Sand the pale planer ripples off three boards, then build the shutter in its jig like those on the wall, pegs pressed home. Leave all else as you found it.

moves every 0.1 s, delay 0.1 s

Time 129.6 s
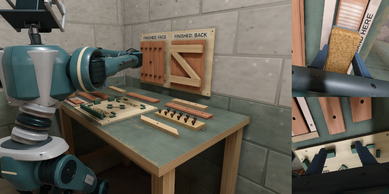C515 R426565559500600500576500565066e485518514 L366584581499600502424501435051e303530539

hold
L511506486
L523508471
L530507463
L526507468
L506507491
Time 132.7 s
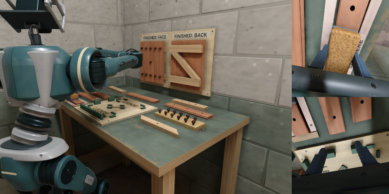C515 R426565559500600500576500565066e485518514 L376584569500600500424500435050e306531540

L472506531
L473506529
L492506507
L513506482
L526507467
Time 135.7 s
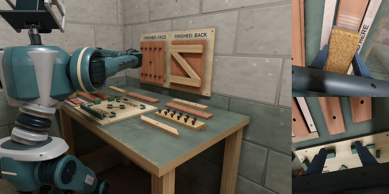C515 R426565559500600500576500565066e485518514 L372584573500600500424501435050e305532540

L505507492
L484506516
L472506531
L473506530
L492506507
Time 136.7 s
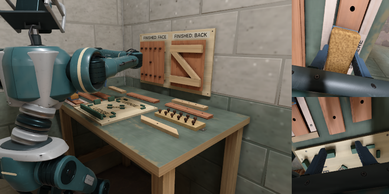C515 R426565559500600500576500565066e485518514 L377584568500600500424500436050e306531540

L479506522
L478506524
L485506516
hold
hold
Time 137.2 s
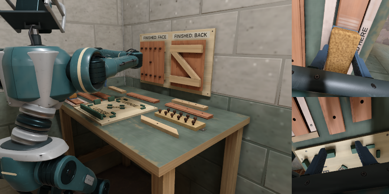C515 R426565559500600500576500565066e485518514 L370584576500600500423501436050e304531539

hold
L505508491
L514509481
L521509473
L518509476
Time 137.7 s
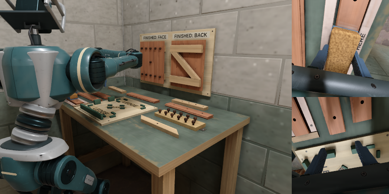C515 R426565559500600500576500565066e485518514 L374584572500600500424500435050e305531540

L501509496
L482509518
L470509532
L472509530
L491509508
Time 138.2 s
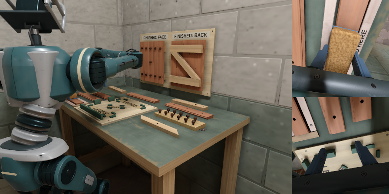C515 R426565559500600501576500565066e485518514 L370584576500600500423501436050e304531539

L512509483
L526509467
L525509468
L505509491
L484509516
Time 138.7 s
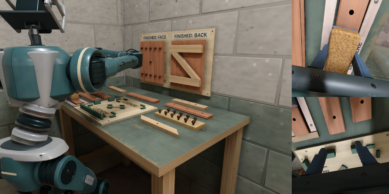C515 R426565559500600500576500565066e485518514 L377584569500600500424500436050e306532540

L471509531
L472509530
L491509507
L512509483
L525509468
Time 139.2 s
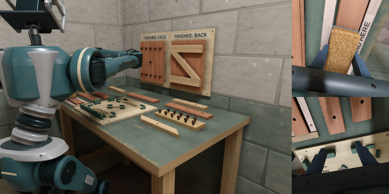C515 R426565559500600500576500565066e485518514 L371584575501600500424501435050e304531539

L525509468
L506509491
L485509516
L471509532
L471509531
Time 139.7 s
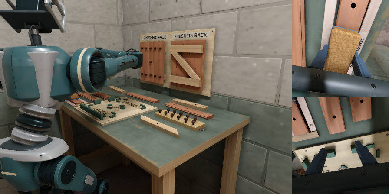C515 R426565558500600501576500565066e485518514 L372584575501600500423501436050e305532539

L491509507
L512509482
L526509467
L525509468e511503504
L508509488e503500501
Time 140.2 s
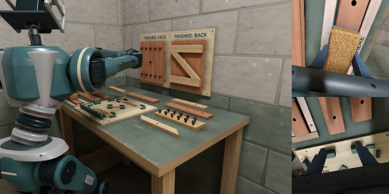C515 R426565559500600500576500565066e485518514 L376584569501600500424501435050e306532540

L490509509
L479509522
L477509524
L484509516
hold
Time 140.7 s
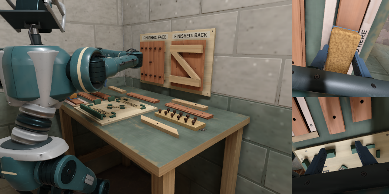C515 R426565559500600501576500565066e485518514 L371584576501600500423501436050e304531539

hold
hold
R510500502 L496500501
R521501503 L496489501
R533500504500499500500 L502472498
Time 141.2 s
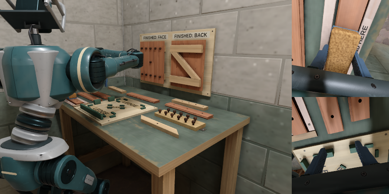C515 R430565559500600500576500565066e487518512 L369583577500600500424500435050e304530539

R540500503 L509460492
R536500503 L518467482
R525501502 L527479473500501500500
R513500501 L533490467500502500500
L536497465500502500500
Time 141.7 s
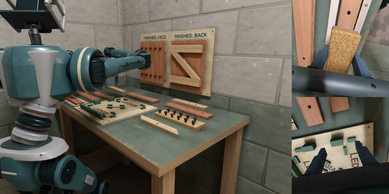C515 R445565561500600500575500566066e496519507 L381568566500600500423500437050e310524542

L536500465
L536501465500502499500
L536500464
L536500464500502500500
L536500465
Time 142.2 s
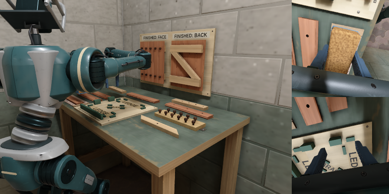C515 R446565561500600500575500566066e496519507 L398568548500600501421500439050e322525545

L536501465499502500500
L534500467
L531500469500501499500
L524500476
L516500484500501500500
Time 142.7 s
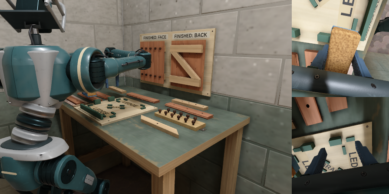C515 R446565561500600500575500566066e496519507 L417568530500600500419500441050e344524546

L508500492
L503500498
hold
hold
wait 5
R500500499 B500500497
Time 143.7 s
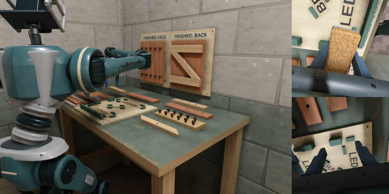C515 R446565561500600500575500566066e496519507 L420568528500600500419500441050e347524546

B501500490
B501500480
B502499470
B503499460
B504499451
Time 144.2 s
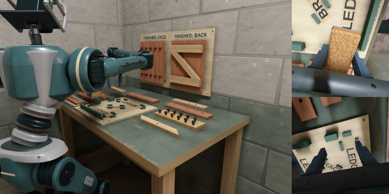C515 R454565557500600500580500561066e501519498 L426568526500600500415500447050e356524550

L500500500 B504499443
B504499436
B505499430
B505499425
B505499422
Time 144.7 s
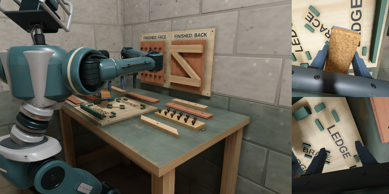C515 R476565543500600500590500543066e510519477 L442568519500600500406500466050e378524556

R500500500 B505499420
B506499420
B506499421
B505499424
B505499427
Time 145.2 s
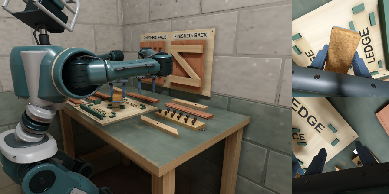C515 R505565513500600500599500511066e516519436 L465569501500600500400500498050e419524556

B505499432
B504499438
B504499446
B503499455
B503499464
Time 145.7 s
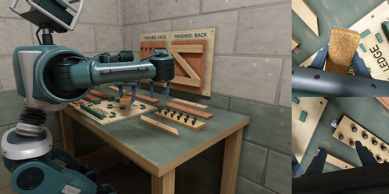C515 R519565486500600500599500488066e512519411 L477568484500600500402500521050e444524549

B502499473
B501500484
hold
hold
hold
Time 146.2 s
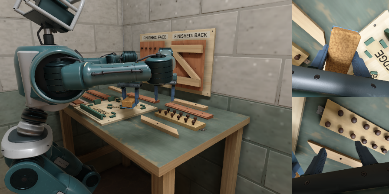C515 R522565478500600500598500481066e510519405 L480568478500600500404500528050e450524546

hold
L500500498
L499500490
L498500480
L497499467
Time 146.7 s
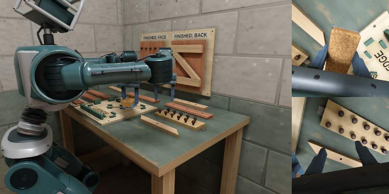C515 R522565478500600500598500481066e510519405 L480569476500600500404500528050e450524545

L496500456
L495503451500501499500
L495508452
L496522465
L498536480
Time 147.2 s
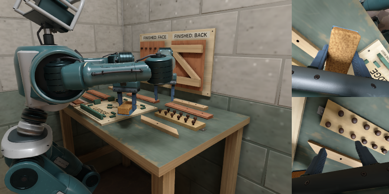C515 R522565478500600500598500481066e510519405 L478571452500600501404500529050e458525523

L500537492
L500529498
L499520500
L500512501
L500506501
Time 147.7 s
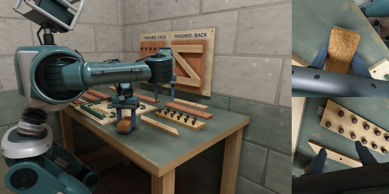C515 R522565478500600500598500481066e510519405 L477587449500600500404500529050e458532522

hold
L500500500
hold
L500500500500501500519
hold
L500499500500500500500
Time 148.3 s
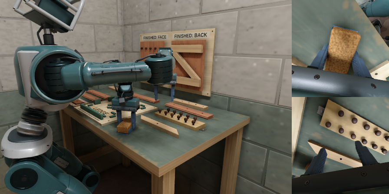C515 R522565478500600500598500481066e510519405 L477588449500600500404500529051e458532522

hold
L500497500
L500488500
L500478502
L498469510500499500500
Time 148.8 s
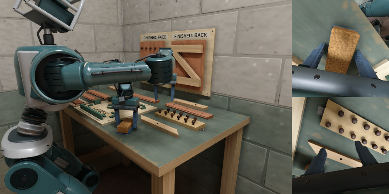C515 R522565478500600500598500481066e510519405 L477585449500600500404500529069e458531522

L496465522500497500500
L493475537500495500500
L491490548500493500500
L490498553500492500500
L490500554500492501500
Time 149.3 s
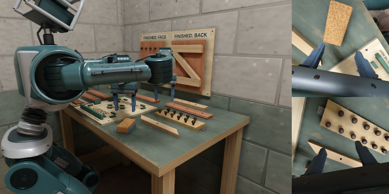C515 R522565478500600500598500481066e510519405 L474572464501600500403501522069e454524536

L489501554500493501500e473506546
L489501553500493501500
L490500554501493500500
L490500554501493500500
L490500553500493501500
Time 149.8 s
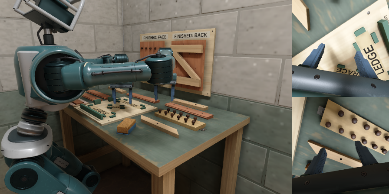C515 R522565478500600500598500481066e510519405 L468572496501600500400501507069e434526566

L490500553500492501500
L489500554501492500500
L489500553501493500500
L490500554500493500500
L490500554500493501500
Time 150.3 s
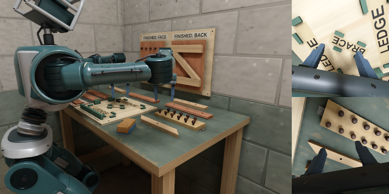C515 R522565478500600500598500481066e510519405 L463572522500600500400500495069e414527579

L490500554500492501500
L490500553501492500500
L489500553501493500500
L489500553500493500500
L490500554500493500500
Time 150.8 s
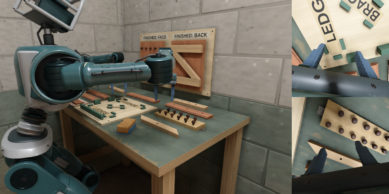C515 R522565478500600500598500481066e510519405 L457572551500600500402500481069e390527585

L490500553501493500500
L490500553501492501500
L489500554500492500500e482494500
L490500553500493500500
L490500553500493500500
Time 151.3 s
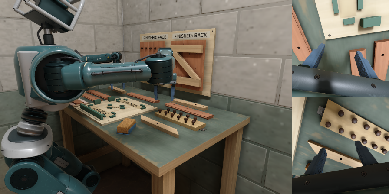C515 R522565478500600500598500481066e510519405 L451572580500600499405500467069e376526585

L490500553500493500500
L489500553501493500500
L489500552501493500500
L490500552501492500500
L491500553500492500500
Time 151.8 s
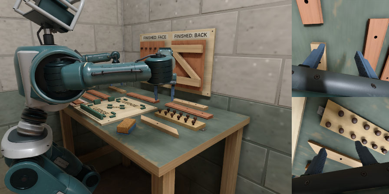C515 R522565478500600500598500481066e510519405 L444572612500600499411500454069e375525585

L491500553500493500500
L491500551501493500500
L492501547501494500500
L495505533501496500500
L498509518501498500500
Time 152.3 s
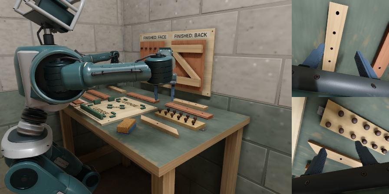C515 R522565478500600500598500481066e510519405 L439572637500600499418500443069e385525586

L500508507
hold
hold
L500499500
hold
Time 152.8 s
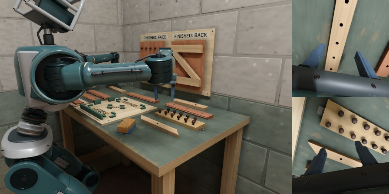C515 R522565478500600500598500481066e510519405 L439575642500600500419500442069e389526585

hold
L503509502500500500492
L504518503
L504525503
L503526502
L502523501
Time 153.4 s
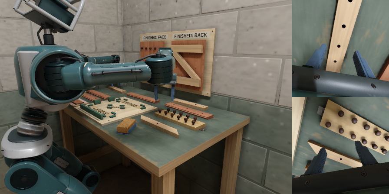C515 R522565478500600500598500481066e510519405 L440582643500600500419500442061e391528585

L501518501
L501511500
hold
L500500500
hold
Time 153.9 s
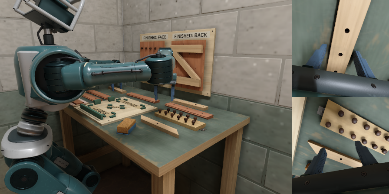C515 R522565478500600500598500481066e510519405 L441590643500600500419500442061e393531585

L499500500500500501460
L500500500500500501460
L500500500500500500460
L500500500500500500460
L499500500500500500490
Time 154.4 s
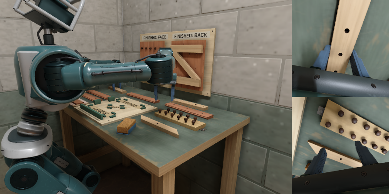C515 R522565478500600500598500481066e510519405 L441590643500600500419500442044e393531584

L500500500500500500490
L500498500500500500490
L500490500
L500478500
L501464495
L503458487
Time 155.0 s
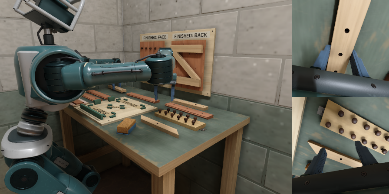C515 R522565478500600500598500481066e510519405 L440583643500600500419500442044e392528585

L505466471500504500500
L506480457500507500500
L507492449500508500500
L509498446499508500500e476498500
L509500445499507500500
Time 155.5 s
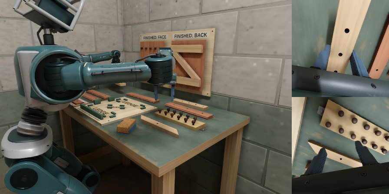C515 R522565478500600500598500481066e510519405 L443571626500600501414500449044e380525586

L509500445499507500500
L509500445499508500500
L510501445499508500500
L509501446499507500500
L509501445499507500500
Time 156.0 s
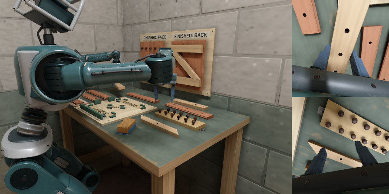C515 R522565478500600500598500481066e510519405 L448571596500600501408500462044e374525585

L510500446499508499500
L510500445500508499500
L510500445500508500500e520498501
L509500445499507500500
L509499446499507500500
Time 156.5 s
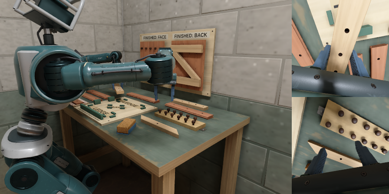C515 R522565478500600500598500481066e510519405 L454571564500600501403500476044e383525586

L509500446500508500500
L509500446500508500500
L509500446499507500500
L509499446499507500500
L509499446500508500500e546498485
